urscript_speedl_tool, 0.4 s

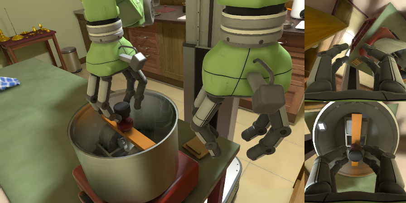R -89 249 371, 0 100 0, -70 0 -72, 38, tips 18 -27 146, 18 27 146, -18 28 146, -18 -27 146. L 95 224 223, 0 100 0, -99 0 15, 33, tips 19 24 147, 18 -24 147, -18 -24 147, -18 24 147. Base. Camera 535, -5 54 84, 100 10 0

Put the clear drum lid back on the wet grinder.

speedl(in_tool([0.000, 0.000, -0.042, 0.00, 0.00, 0.00]), a=5) # right
rq_move(182) # right
set_thumb([0.000, 0.000, 0.000]) # right
set_index([0.000, 0.000, 0.000]) # right
set_middle([0.000, 0.000, 0.000]) # right
set_ring([0.000, 0.000, 0.000]) # right
speedl(in_tool([0.000, 0.000, 0.000, 0.00, 0.00, 0.00]), a=5) # left
rq_move(188) # left
set_thumb([0.000, 0.000, 0.000]) # left
set_index([0.000, 0.000, 0.000]) # left
set_middle([0.000, 0.000, 0.000]) # left
set_ring([0.000, 0.000, 0.000]) # left
set_base([0.000, 0.000, 0.000])
